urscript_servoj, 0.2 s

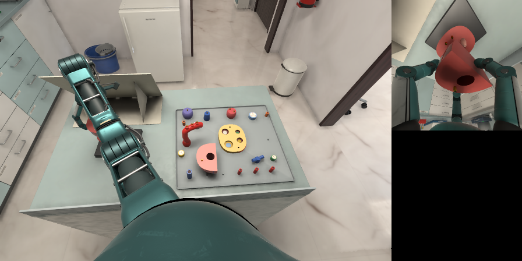R joints -30 56 65 -2 -91 -157, 565 318 1033, -23 12 -97, -96 -19 21, 75, tips 0 -44 152, 41 24 153, -40 23 152. Torso joints 694. Base. Head -5 54. Camera 103 -5 1579, 58 -5 -81, -9 -100 0
servoj([-0.5296, 0.9768, 1.1296, -0.0326, -1.5937, -2.7450])
rq_move(126)
set_thumb([0.000, -0.044, 0.152])
set_index([0.041, 0.024, 0.153])
set_middle([-0.040, 0.023, 0.152])
set_torso([0.694])
set_base([0.000, 0.000, 0.0000])
set_head([-0.0856, 0.9506])

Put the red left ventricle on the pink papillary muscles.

servoj([-0.5466, 1.0222, 0.9497, -0.0223, -1.4508, -2.7395])
rq_move(151)
set_thumb([0.000, -0.018, 0.144])
set_index([0.005, 0.005, 0.138])
set_middle([-0.004, 0.007, 0.139])
set_base([0.000, 0.000, -0.0002])
set_head([-0.0832, 0.9506])
